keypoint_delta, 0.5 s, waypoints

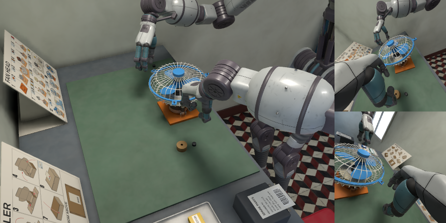R -102 679 1039, -6 98 -19, -35 -20 -92, 59, tips 22 18 153, 34 97 154, 9 98 154. L 82 670 711, -1 100 1, 61 1 -80, 20, tips 24 -30 134, 25 -87 135, 8 -55 93. Base. Camera 844, -1 68 73, 100 2 0

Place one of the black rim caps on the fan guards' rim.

R500501499498499497501501505t500500500i500501500m500500500 L500559500499499503505500497t500498499i501506499m500501498 B500500500
